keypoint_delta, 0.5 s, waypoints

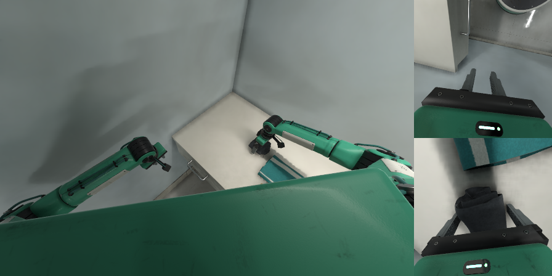R 314 793 438, 0 100 -1, -76 -1 -65, 110. L -228 668 295, -3 97 26, -72 16 -67, 34. Base. Camera 1610, 0 85 53, 100 0 0

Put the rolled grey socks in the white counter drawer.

R500500500472500475528500526 L500500501501500498500500499 B500500500
